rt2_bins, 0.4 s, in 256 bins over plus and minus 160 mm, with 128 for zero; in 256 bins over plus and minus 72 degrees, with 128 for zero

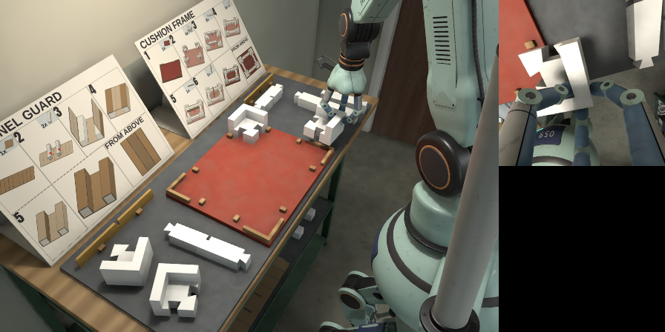R 271 -223 105, 2 2 -100, -74 -67 -4, 22, tips 0 -19 147, 16 10 147, -17 10 146. Base. Camera -5 645 782, 39 -60 -70, -85 -53 -1

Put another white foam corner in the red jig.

0 131 177 127 131 124 133 241 128 128 128 128 128 128 128 128 128 128 128 128
